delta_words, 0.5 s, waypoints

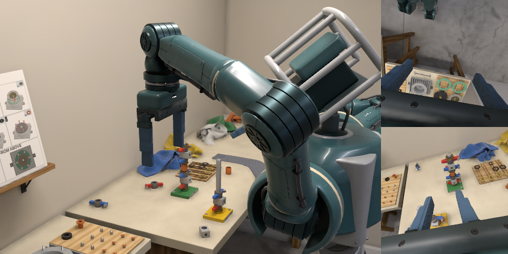R 163 491 1564, -74 56 37, 45 1 90, 41. L -53 297 841, 0 100 0, -45 0 -90, 110. Base. Camera 1605, 0 29 96, 100 0 0

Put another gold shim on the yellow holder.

R right 0 L right 0 B511426499
